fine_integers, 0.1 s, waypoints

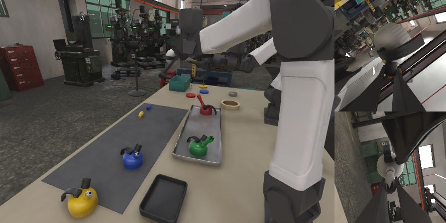R 426 -119 258, 92 37 10, -10 -2 99, 17. L 469 -76 292, 38 -92 -2, 65 26 72, 18. Camera 178 583 363, 41 -81 -43, -89 -46 1
42616,-11889,25762,9320,13991,15309,1713,46866,-7646,29222,13324,8753,-2910,1764

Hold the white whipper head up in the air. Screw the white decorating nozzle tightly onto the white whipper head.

42606,-11894,25782,10307,13731,16133,2792,46807,-7685,29221,13338,8735,-2933,785
